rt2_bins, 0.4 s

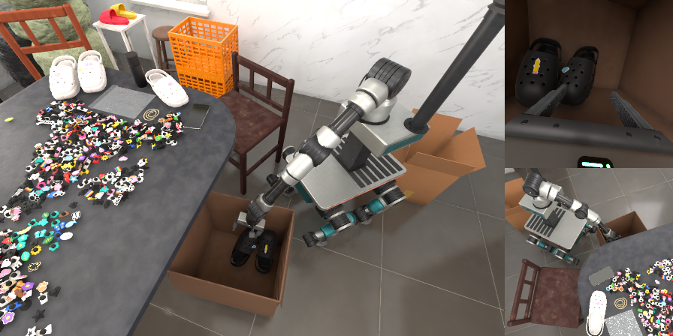R 601 43 231, 16 -13 -98, 76 -62 20, 109. Camera 810 504 1438, -28 -54 -79, -90 43 2

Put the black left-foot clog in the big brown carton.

0 121 133 173 128 128 128 37
